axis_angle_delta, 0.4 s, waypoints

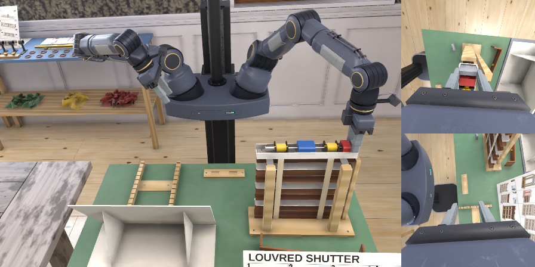R 390 -157 404, 0 47 -88, 100 0 0, 50. L 592 431 338, 0 0 -100, 100 0 0, 40. Base. Camera 1456 75 1019, -80 -9 -59, -7 100 -7

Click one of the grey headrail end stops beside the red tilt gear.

right position: 0.0 0.0 0.0
left position: 0.0 0.0 0.0; rotation: 0.95 -0.31 0.03 0.1; gripper: 5.5
base: 0.0 0.0 0.0
